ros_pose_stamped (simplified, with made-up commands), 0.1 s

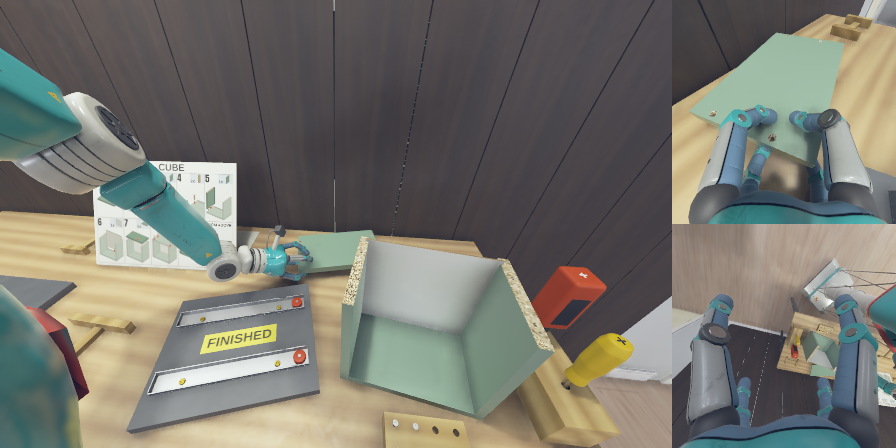R 308 -456 729, 0 0 -100, 0 100 0, 126, tips 0 -73 123, 72 0 123, 0 72 123, -72 0 123. L 474 393 36, 83 -35 -43, 0 -78 63, 25, tips 0 17 122, 19 0 122, 0 -21 123, -21 0 122. Base. Head 36 34. Camera 147 52 478, 67 49 -57, 59 -81 0
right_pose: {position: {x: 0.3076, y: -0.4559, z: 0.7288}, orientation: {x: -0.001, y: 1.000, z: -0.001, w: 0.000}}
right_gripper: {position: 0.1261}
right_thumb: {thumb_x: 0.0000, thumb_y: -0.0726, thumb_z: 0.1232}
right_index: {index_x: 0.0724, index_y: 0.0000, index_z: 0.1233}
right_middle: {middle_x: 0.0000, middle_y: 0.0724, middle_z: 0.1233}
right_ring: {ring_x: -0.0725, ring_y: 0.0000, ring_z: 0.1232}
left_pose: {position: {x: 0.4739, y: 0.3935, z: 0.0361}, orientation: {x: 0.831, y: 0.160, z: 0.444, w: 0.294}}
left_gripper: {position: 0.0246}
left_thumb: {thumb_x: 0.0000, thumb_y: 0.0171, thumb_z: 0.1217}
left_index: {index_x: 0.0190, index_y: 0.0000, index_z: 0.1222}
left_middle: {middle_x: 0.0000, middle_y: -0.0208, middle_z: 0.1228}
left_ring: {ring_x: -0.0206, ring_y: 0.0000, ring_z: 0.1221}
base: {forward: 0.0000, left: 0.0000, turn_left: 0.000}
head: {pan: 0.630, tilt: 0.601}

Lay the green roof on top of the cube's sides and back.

right_pose: {position: {x: 0.3078, y: -0.4557, z: 0.7288}, orientation: {x: -0.001, y: 1.000, z: -0.001, w: 0.000}}
right_thumb: {thumb_x: 0.0000, thumb_y: -0.0725, thumb_z: 0.1232}
right_index: {index_x: 0.0723, index_y: 0.0000, index_z: 0.1233}
right_middle: {middle_x: 0.0000, middle_y: 0.0723, middle_z: 0.1233}
right_ring: {ring_x: -0.0723, ring_y: 0.0000, ring_z: 0.1233}
left_pose: {position: {x: 0.4731, y: 0.3939, z: 0.0345}, orientation: {x: 0.836, y: 0.160, z: 0.437, w: 0.290}}
left_gripper: {position: 0.0096}
left_thumb: {thumb_x: 0.0000, thumb_y: -0.0049, thumb_z: 0.1077}
left_index: {index_x: -0.0150, index_y: 0.0000, index_z: 0.0970}
left_middle: {middle_x: 0.0000, middle_y: 0.0142, middle_z: 0.0972}
left_ring: {ring_x: 0.0120, ring_y: 0.0000, ring_z: 0.1002}
base: {forward: 0.0000, left: 0.0000, turn_left: 0.001}
